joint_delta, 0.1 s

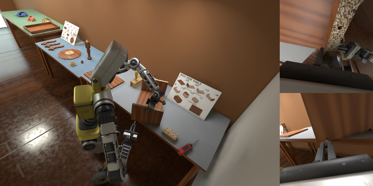R joints 1 55 -67 110 -148 -32 -8, 279 -67 755, 51 86 1, 86 -51 1, 9. L joints 115 -8 -125 75 -43 77 32, 391 -44 897, -24 14 -96, -51 -86 0, 18. Torso joints 347. Base. Camera 17 -752 1780, 28 69 -66, 95 -30 9

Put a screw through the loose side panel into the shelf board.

R522492482497521506486499 L502498500498500505501482 T499
